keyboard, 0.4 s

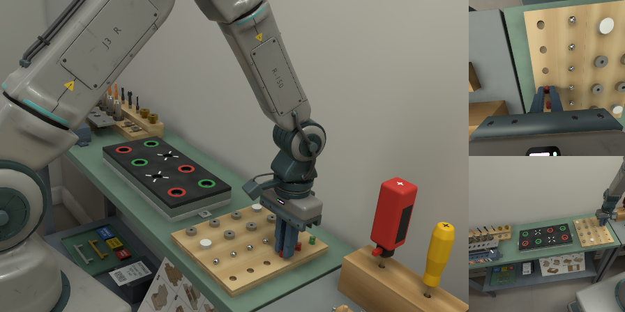R 126 518 734, 0 100 0, -61 0 80, 11. Base. Camera 552, 3 42 91, 100 -6 0

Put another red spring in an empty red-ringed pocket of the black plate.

> a6 r18 w5 x5
